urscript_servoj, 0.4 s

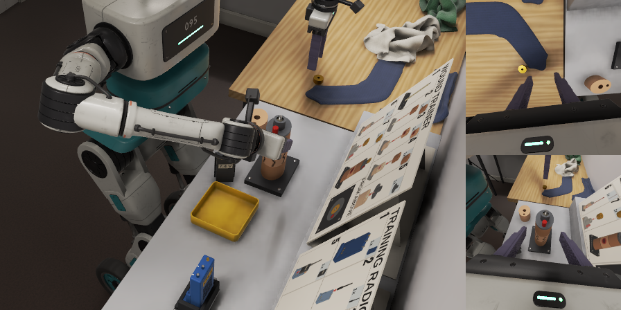R joints -53 132 48 97 165 -59 97, 443 -104 190, -13 76 -64, 99 16 0, 85. L joints 135 67 -123 123 -71 89 64, 358 296 136, 1 -1 -100, 22 -98 1, 55. Torso joints 328. Base. Camera 855 -932 1071, -36 60 -72, 83 56 5
servoj([-0.9167, 2.3041, 0.8297, 1.7013, 2.8792, -1.0363, 1.6877]) # right
rq_move(85) # right
servoj([2.3608, 1.1685, -2.1466, 2.1525, -1.2431, 1.5478, 1.1156]) # left
rq_move(145) # left
set_torso([0.328])
set_base([0.000, 0.000, 0.0000])

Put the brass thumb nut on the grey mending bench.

rq_move(86) # right
servoj([2.3056, 1.4166, -2.1907, 2.1591, -1.4250, 1.6032, 0.6693]) # left
